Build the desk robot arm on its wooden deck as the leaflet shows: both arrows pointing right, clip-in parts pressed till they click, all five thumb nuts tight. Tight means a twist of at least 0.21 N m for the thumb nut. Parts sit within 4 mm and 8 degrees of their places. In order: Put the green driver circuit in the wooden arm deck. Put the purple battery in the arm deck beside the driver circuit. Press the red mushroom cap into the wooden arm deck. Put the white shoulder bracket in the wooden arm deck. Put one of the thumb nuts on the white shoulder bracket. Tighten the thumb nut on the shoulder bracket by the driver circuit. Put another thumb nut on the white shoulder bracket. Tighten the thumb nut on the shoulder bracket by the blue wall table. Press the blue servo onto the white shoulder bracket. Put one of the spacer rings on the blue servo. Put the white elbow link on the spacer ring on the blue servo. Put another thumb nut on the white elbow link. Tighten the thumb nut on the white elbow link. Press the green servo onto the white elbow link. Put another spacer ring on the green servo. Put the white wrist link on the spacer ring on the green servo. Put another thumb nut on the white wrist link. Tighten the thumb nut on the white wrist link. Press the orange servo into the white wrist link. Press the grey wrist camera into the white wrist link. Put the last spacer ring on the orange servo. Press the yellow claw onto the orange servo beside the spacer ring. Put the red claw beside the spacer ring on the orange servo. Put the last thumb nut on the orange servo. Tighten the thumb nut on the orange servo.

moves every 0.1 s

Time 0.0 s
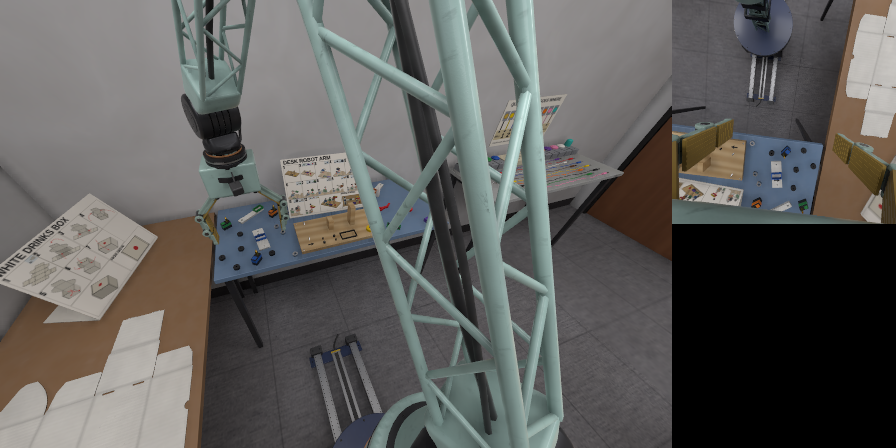C542 R440623376500600500405500468176e498458311

hold
B504500500
B514500500
B527500500
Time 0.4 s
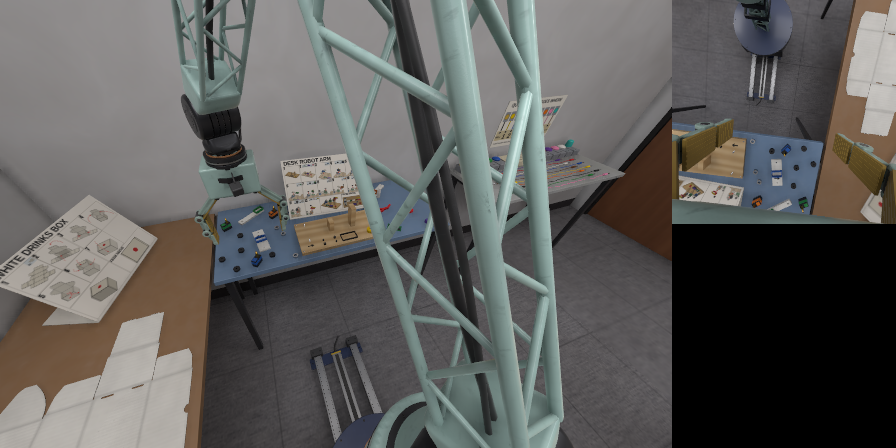C541 R440623376500600501405500468176e499458310

B540500500
B550500500
B556500500
B558500500
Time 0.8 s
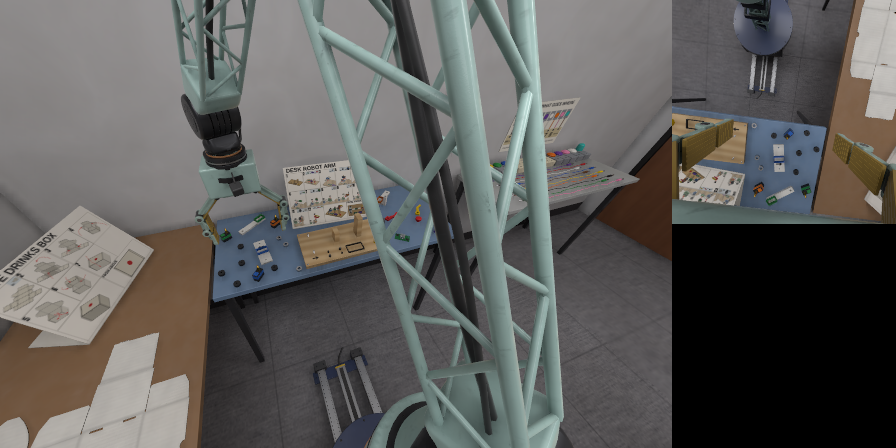C542 R440623376500600500405500468176e499458308

B557500500
B553500500
B545501500
B534501500
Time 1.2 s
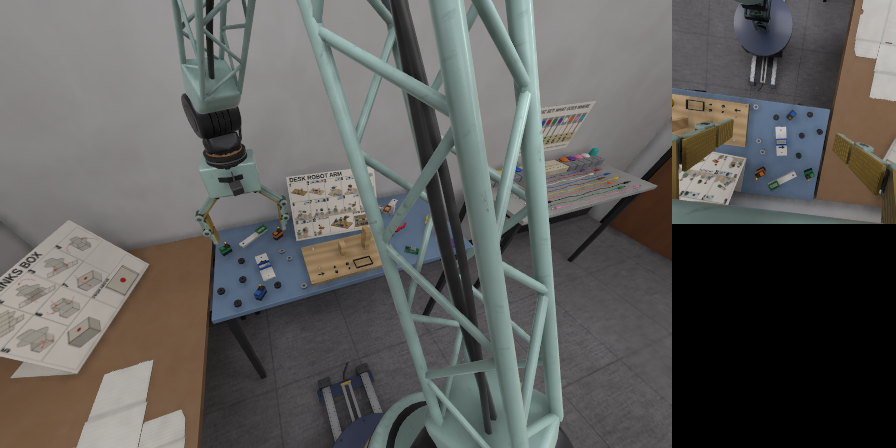C542 R440623376500600500405500468176e499458310

B521500500
hold
hold
hold
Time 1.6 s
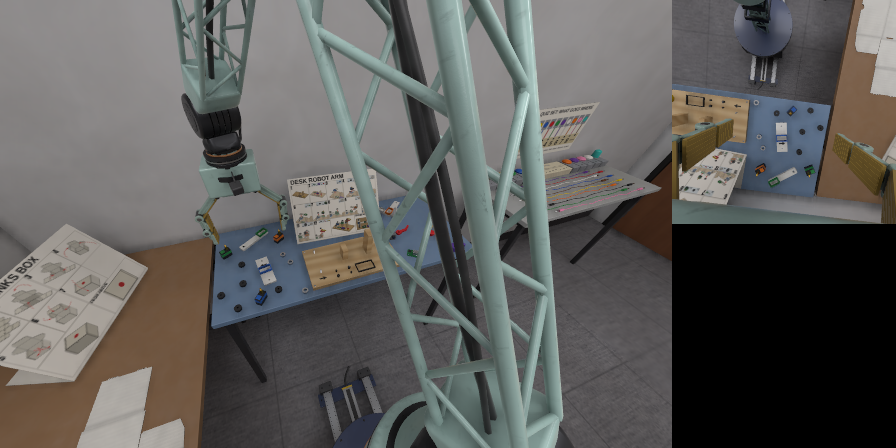C542 R440623376500600500405500468176e498459312

hold
hold
hold
R509503503500501500460
R519507507500503500460
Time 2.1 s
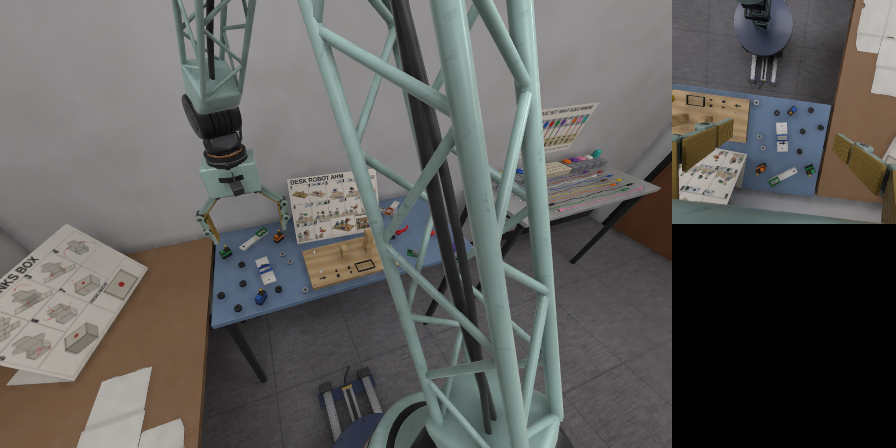C542 R442624376500600500405500469174e499458312

R533512512500507500460
R544516515500512500460
R552520518500516500460
R557521520500518500460
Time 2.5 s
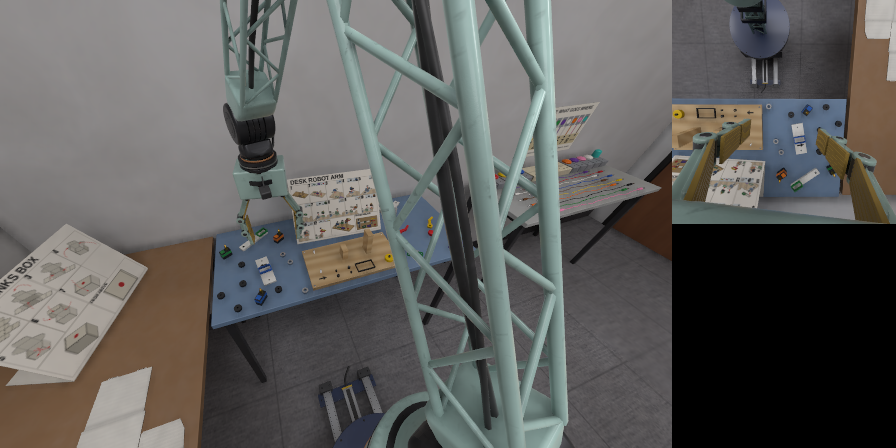C542 R459630382499600499401499485118e505459318

R558521521501520499460
R558521520501522498460
R557521520501524498460
R558521521501526498467
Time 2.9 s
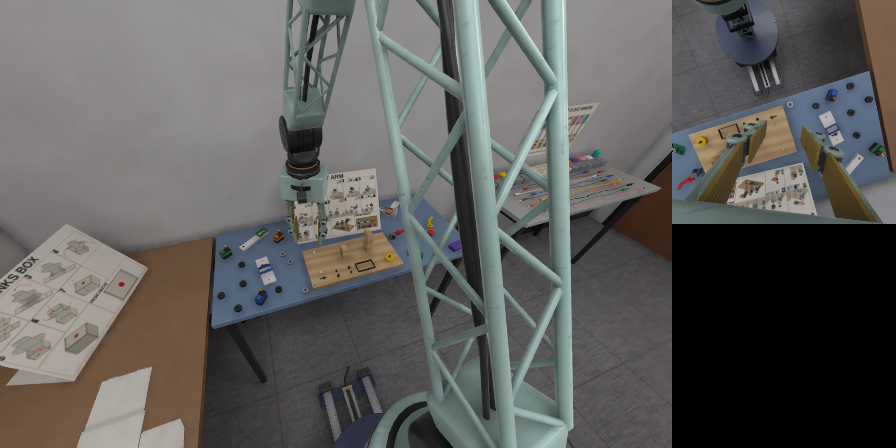C542 R483640391498600499401498517061e515461328

R559521520501526498500
R558521520501527497500
R557521521501528497500
R557521520501528497500
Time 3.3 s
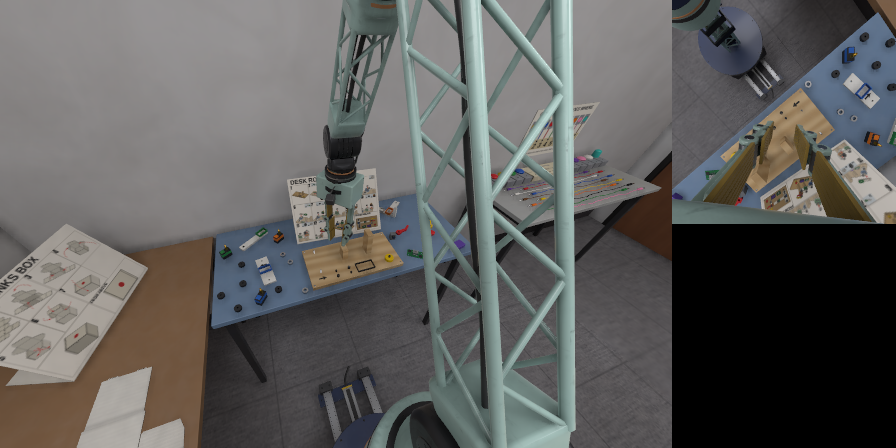C542 R508649400498600499416499554042e526465339

R558521520501528497500
R558521520501529497500
R558521520501529498500
R557521521501528498500
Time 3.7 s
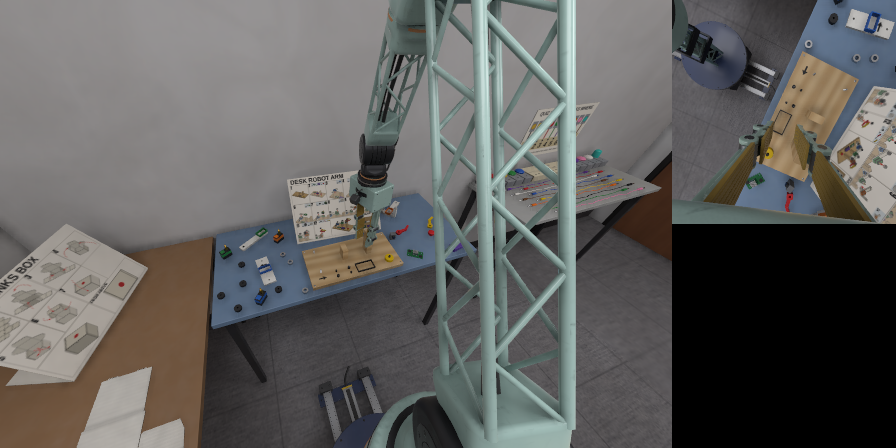C542 R532658408498600499446500584042e540471351

R558521521501527497500
R557522521501527497500
R558521521501526497500
R559522520501525497500
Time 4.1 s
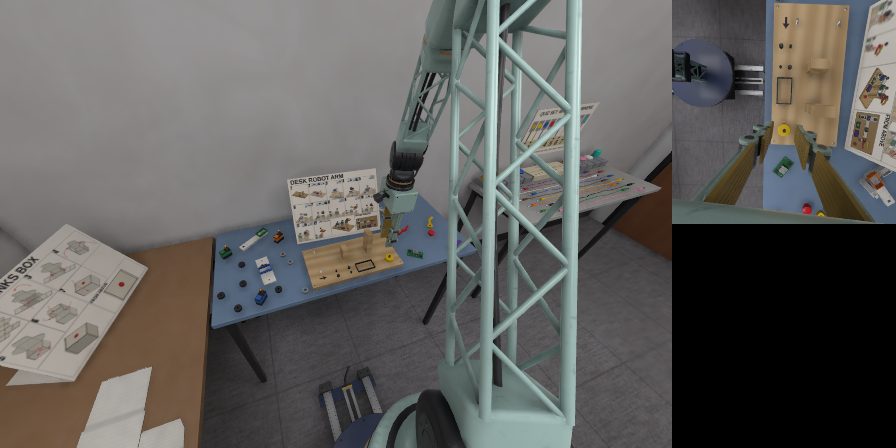C542 R556667417498600499482501598042e555479361

R558522521501523497500
R557524521501522498500
R555528520501520498500
R551533518501517497500
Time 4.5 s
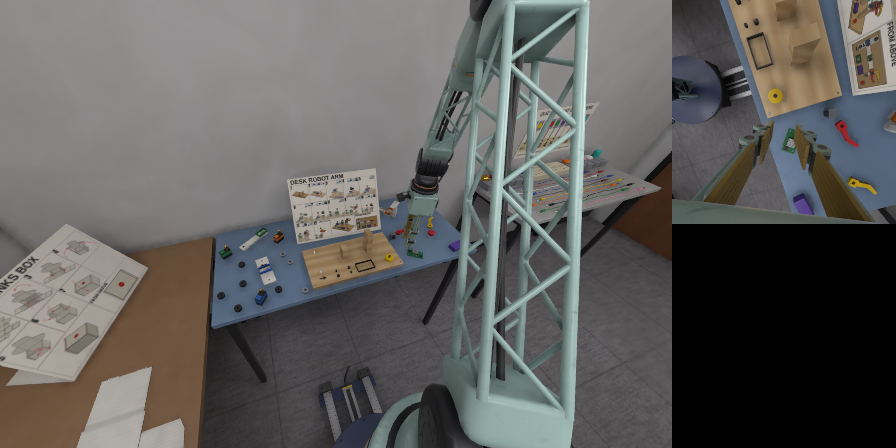C542 R580677426498600498515502599042e571490371

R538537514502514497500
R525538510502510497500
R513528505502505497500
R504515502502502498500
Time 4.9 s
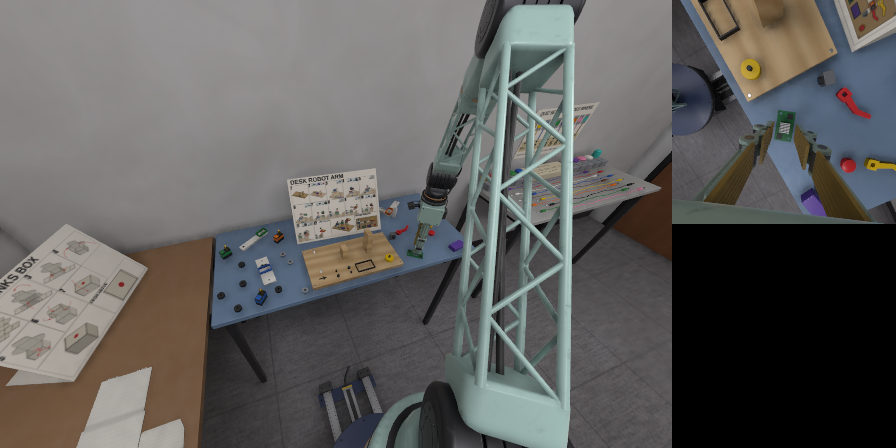C542 R592692430499600498530502595042e580502379

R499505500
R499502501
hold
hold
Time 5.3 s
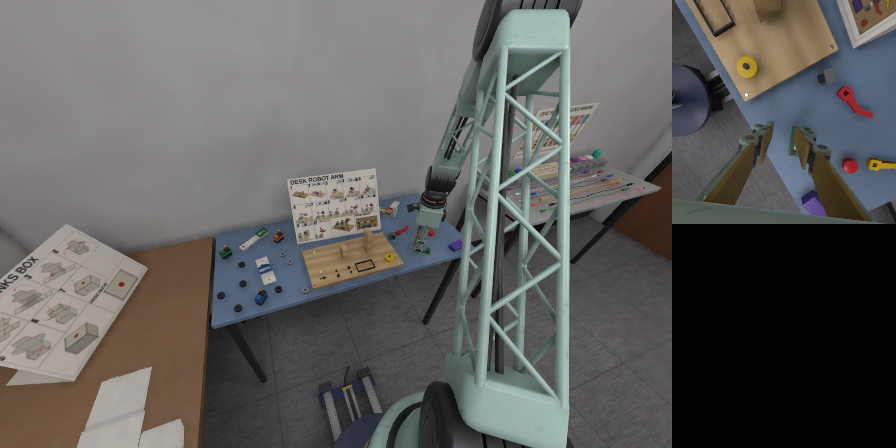C542 R592693430500600500531500595042e580503380

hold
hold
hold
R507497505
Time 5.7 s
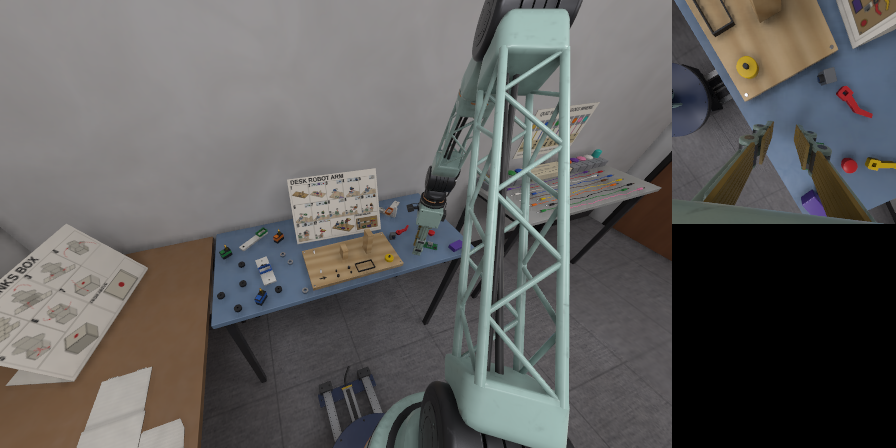C542 R592693430500600500530500595042e580503380

R516494511
R528490518
R536489523
R537495524500501499500
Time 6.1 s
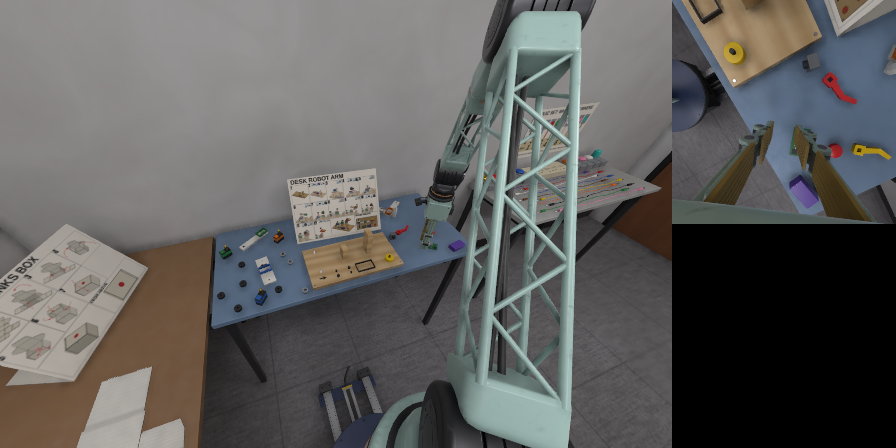C542 R603689437500600500530500595042e586504379

R532505521
R518511512
R507510504
R500506500
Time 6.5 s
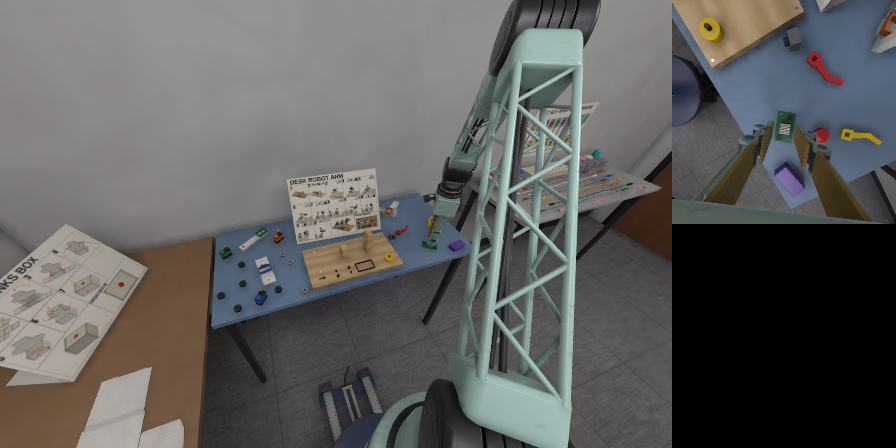C542 R612692443500600499531501595042e591509382

hold
hold
hold
hold
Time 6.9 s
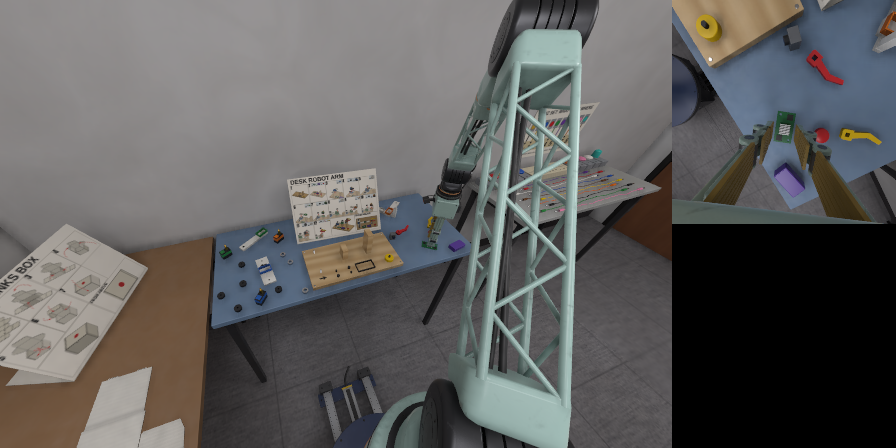C542 R612693443501600500531500595042e591509382

hold
hold
R500503500
R501507500
R501512501500501501500
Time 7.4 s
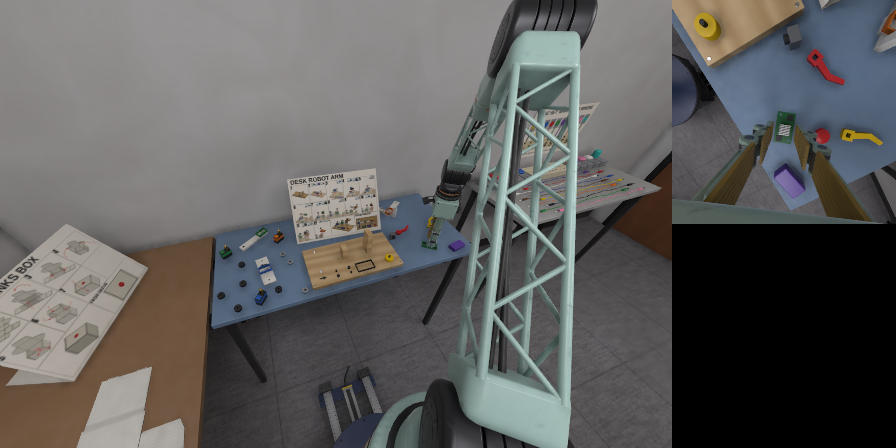C542 R612694443501600500531500595042e591510382

R502514501500502501500
R501512500
R500508500
hold
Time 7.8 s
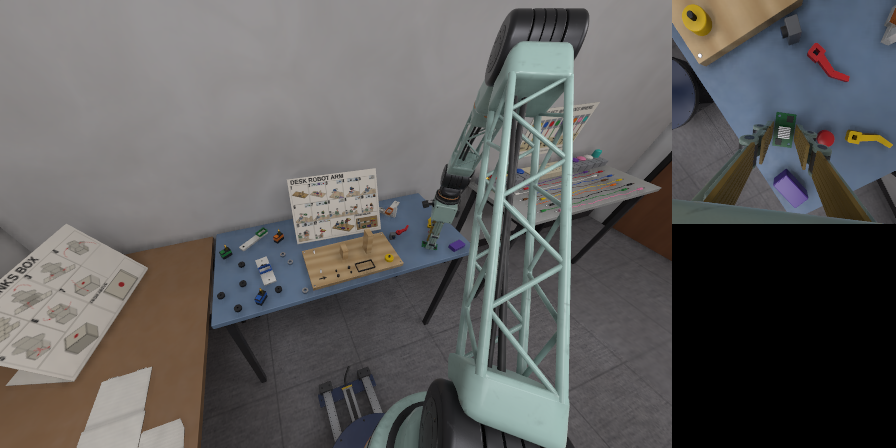C542 R612699443500600500533500594042e593514385

hold
hold
R500500500500500500460
R500500500500500500460
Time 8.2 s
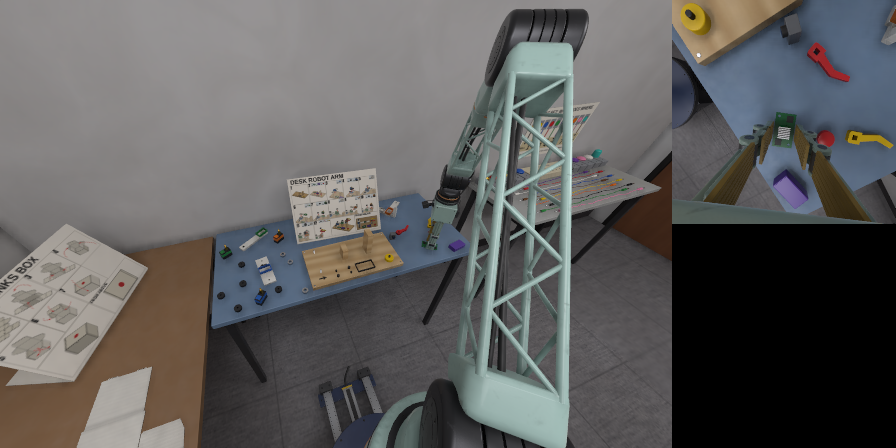C542 R612699443500600500533500594042e593514385

R500500500500500500460
R501500500500500500467
hold
hold
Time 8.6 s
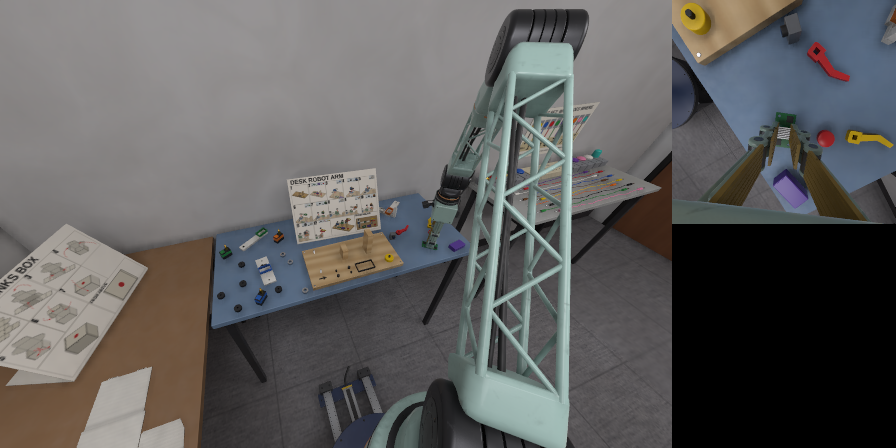C542 R612699443500600500533500594021e593514385

hold
hold
R499491500
R497480497500499500500
R490469487500497500500
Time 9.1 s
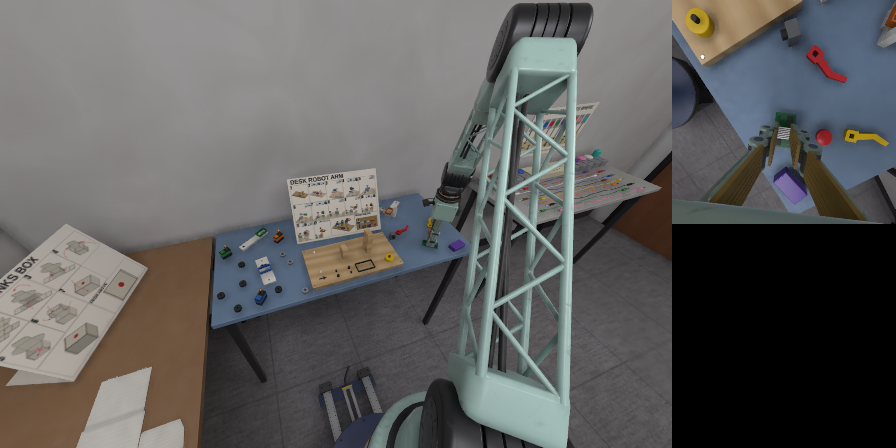C542 R612695443500600500532500595021e592511383

R481467476500495500500
R469475465499493500500
R459487458498492500500
R451496459498490500500
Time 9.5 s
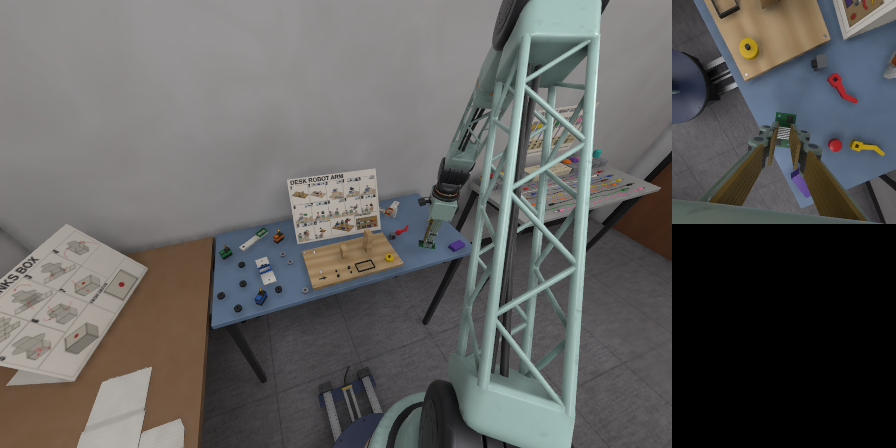C542 R600685429501600502523498597021e584497374

R445497464498489501500
R442498471497488501500
R440499476497488502500
R438498480497487502500
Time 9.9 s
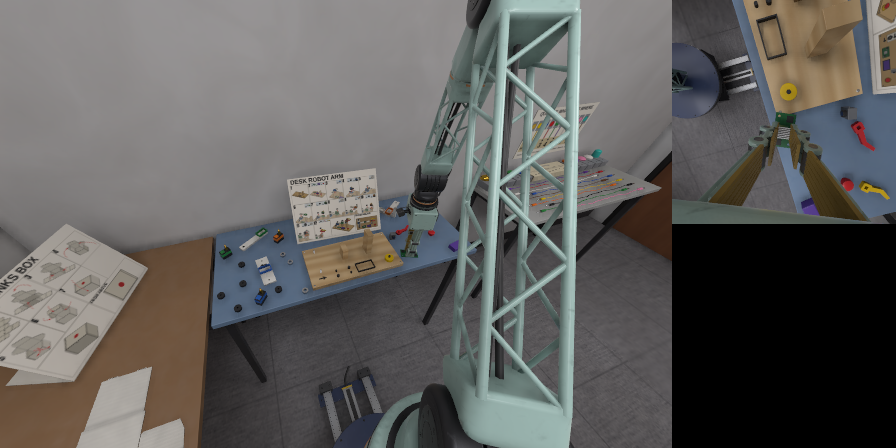C542 R576684416502600501506498600021e568490371

R437498482498487502500
R436499485499487502500
R435499486499488502500
R435499486499488502500
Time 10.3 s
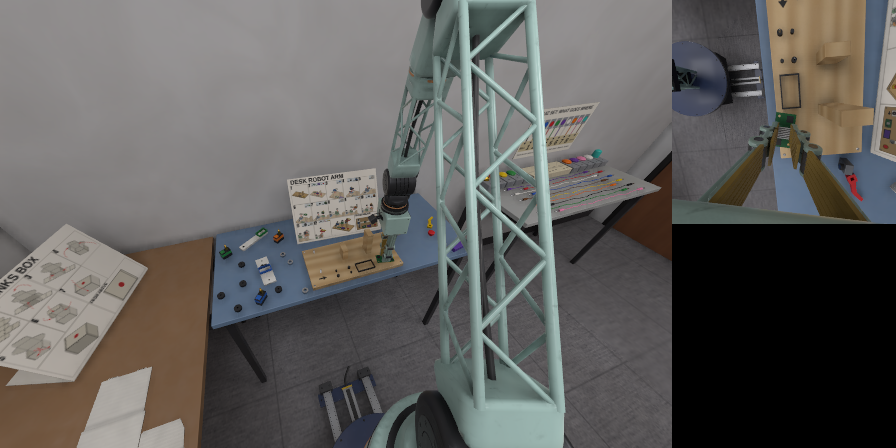C542 R549683409502600501488499599021e548487370

R435499487499489502500
R436499486499490502500
R438502486499491502500
R446509489499493502500
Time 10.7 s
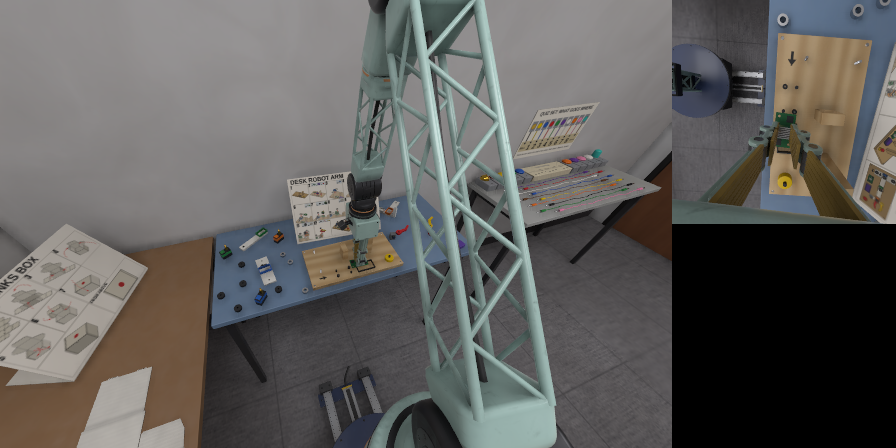C542 R522683403502600501473500596021e528486367

R457515492499495502500
R475515495
R491511498
R499507501
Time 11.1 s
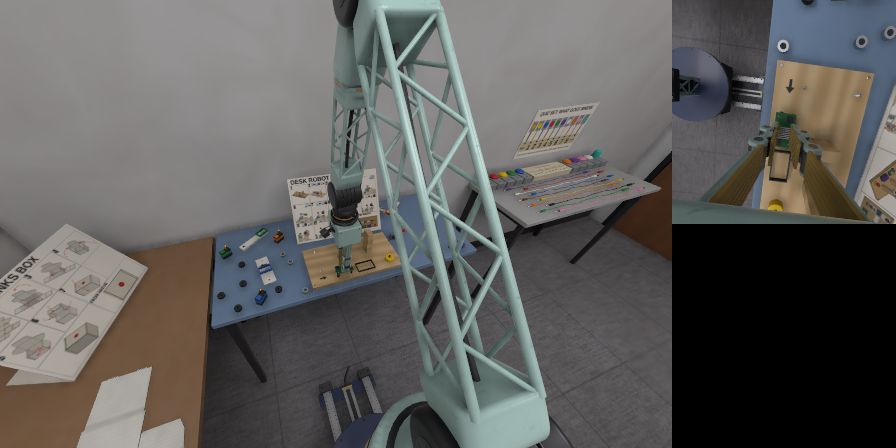C542 R510688400501600500468500595021e518490369

R500504501
hold
R500500500500499500500
hold
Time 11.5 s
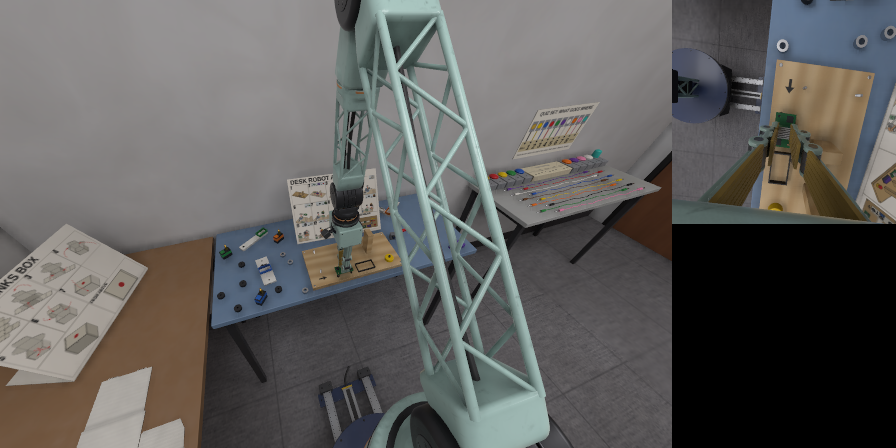C542 R511689400500600500468500595021e519491369

hold
R500500501
R500502502
R500504502
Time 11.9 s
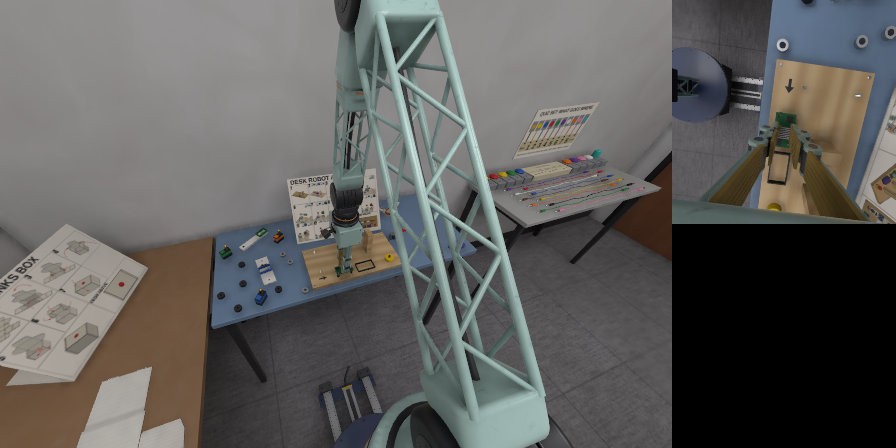C542 R511690401500600500468500595021e519491370

R500505501
R500505500
R500505500
R500506500
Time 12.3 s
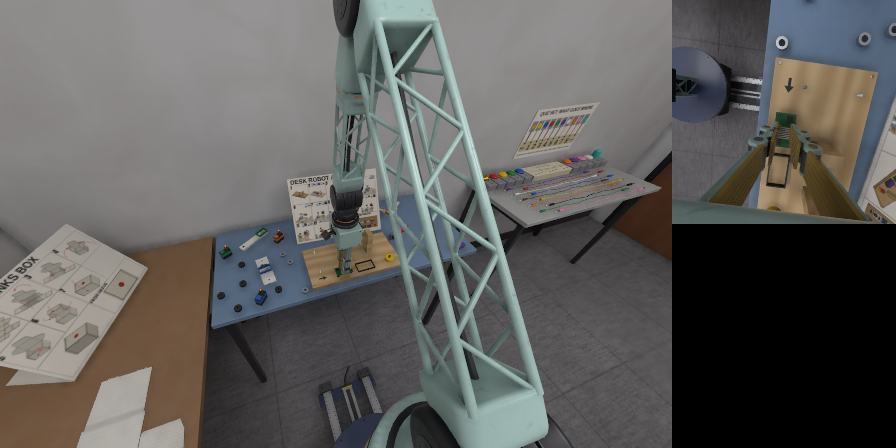C542 R511692401500600500468500595021e518493371

R500505500
R500505500
hold
R500503500
hold
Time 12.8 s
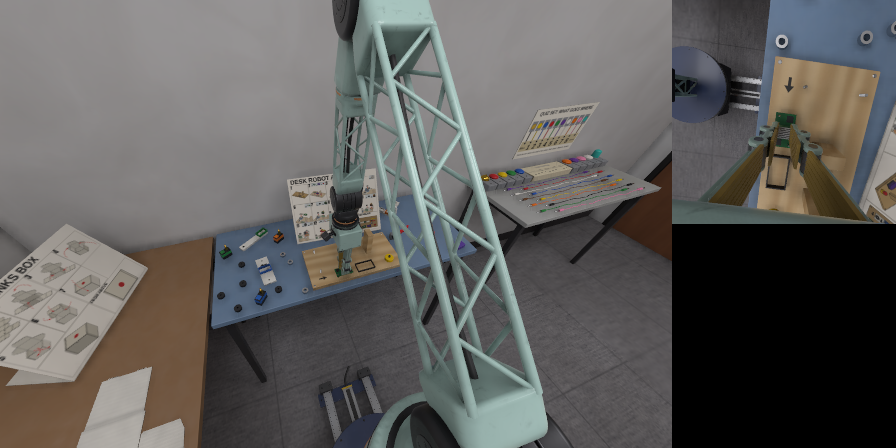C542 R511693401500600500468500595021e518494372

hold
R500502500500500500510
R500500501500500500508
hold
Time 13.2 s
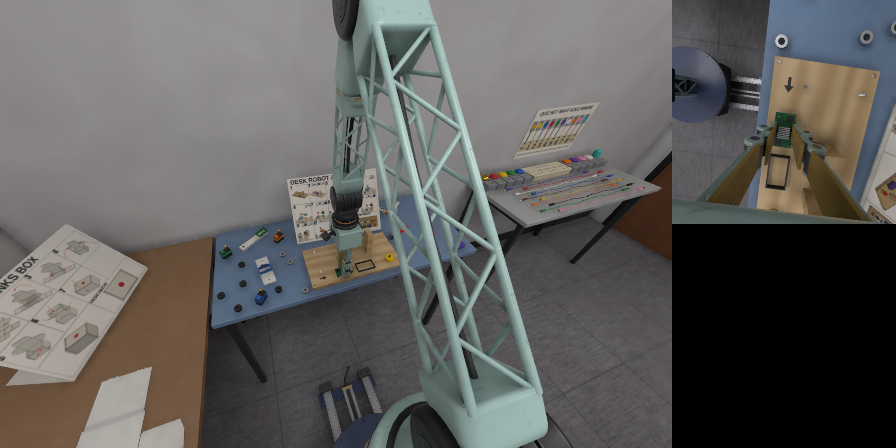C542 R511693401500600500468500595030e518494372

R500500500
hold
hold
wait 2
R500490500
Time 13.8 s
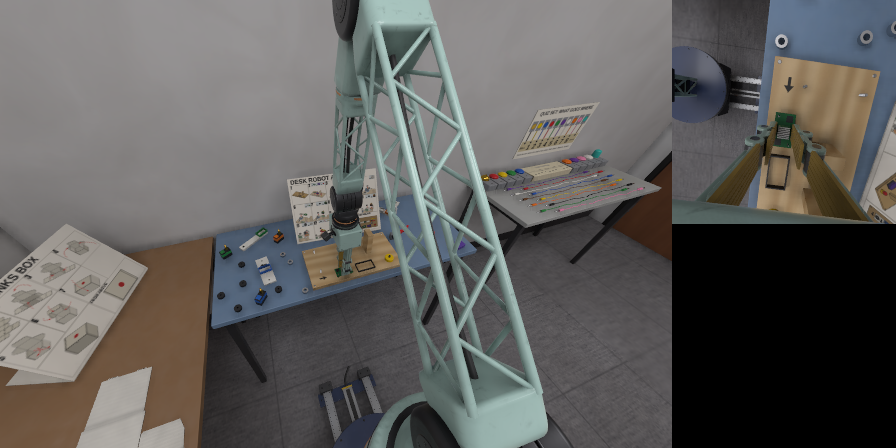C542 R511693401500600500468500595029e518494372

R502479501500500500527
R511466503
R522460506500499500500
R538463511499498501500
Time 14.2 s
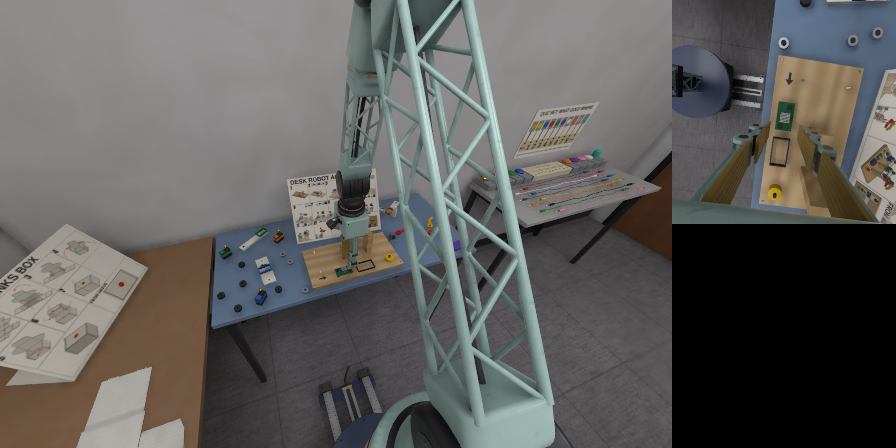C542 R517678403500600501467499594056e524484364

R551472515499498500500
R560484518499498500500
R562489518500498499500
R563495519500498499500
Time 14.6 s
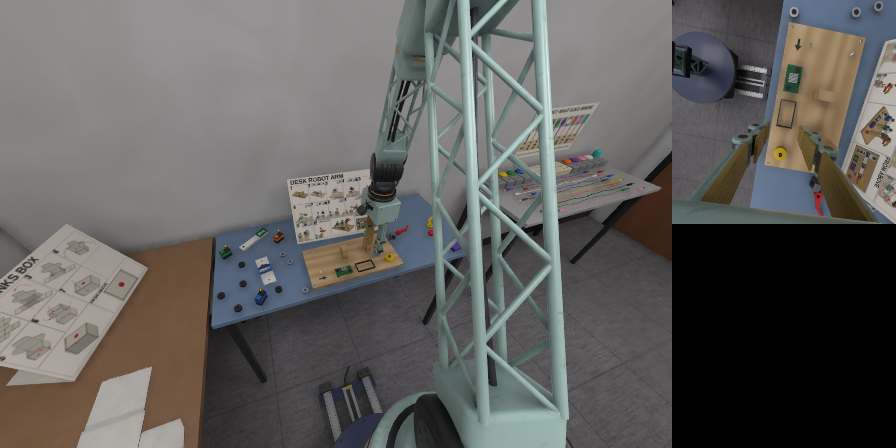C542 R542671410498600500464499593056e543479361

R563498519500498498500
R564499519500498498500
R564500518500497498500
R564500518
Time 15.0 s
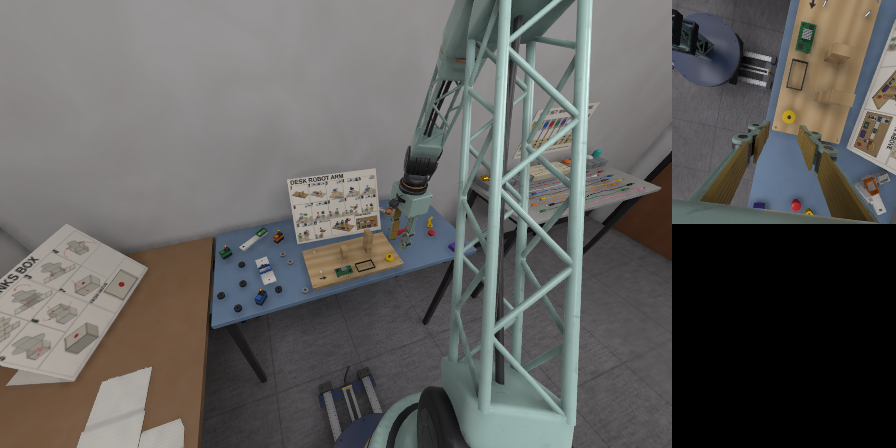C542 R568670418498600499460500592056e561481363

R563499519501498497500
R564499519501497497500
R564500518500497498500
R564500519500498498500
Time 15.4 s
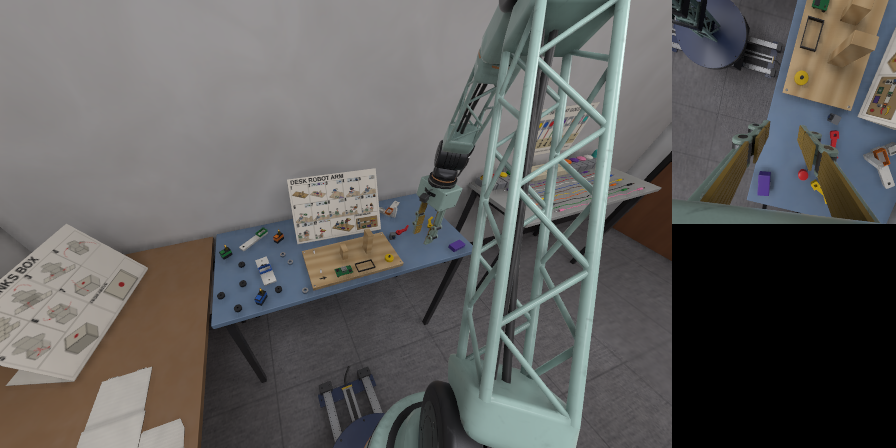C542 R595669426498600499456500590056e577485365

R564499519501498498500
R564500519501498497500
R564500519501498497500
R563501519501498498500
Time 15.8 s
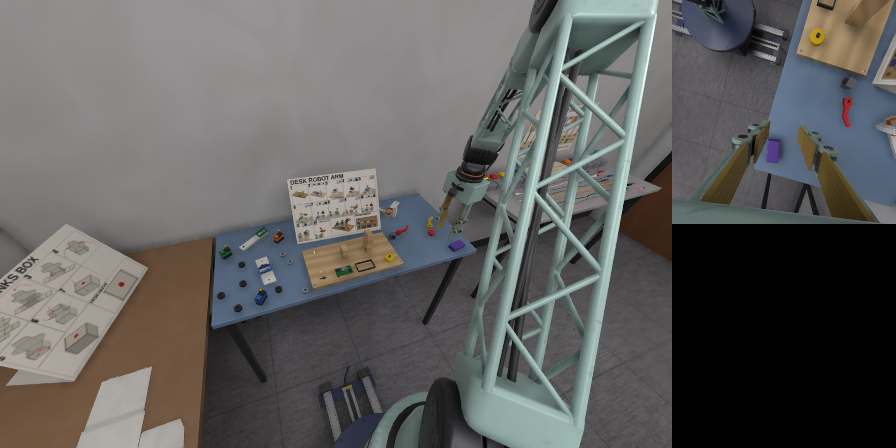C542 R621669434498600499453500588056e593492366

R562503518501498498500
R554510515
R542516512
R524516507
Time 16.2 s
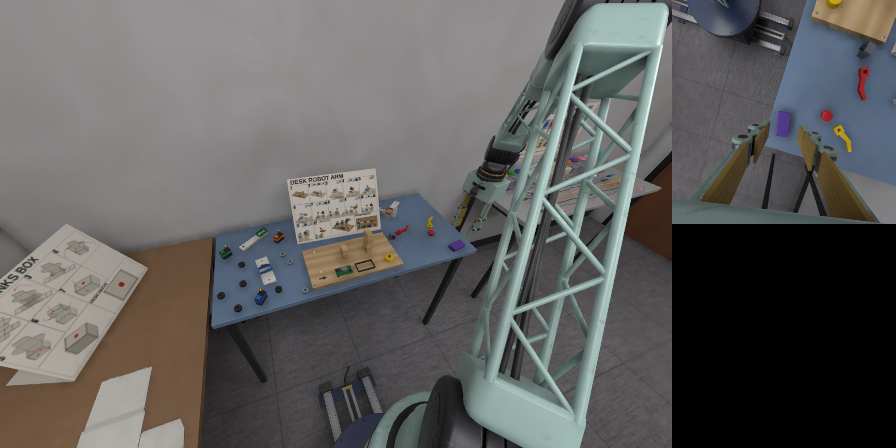C542 R642673440498600499452500588056e606501369

R509512503
R500507501
R499504501501499498500
hold
